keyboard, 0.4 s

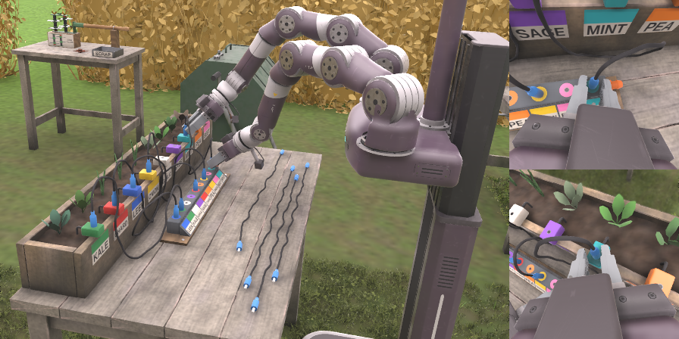R -187 558 1624, -68 66 -31, -41 0 91, 23. L -96 644 1560, -65 67 36, 49 0 87, 23. Base. Camera 716, 2 39 92, 100 -5 0

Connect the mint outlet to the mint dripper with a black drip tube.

L> a5 r2 w1 l1
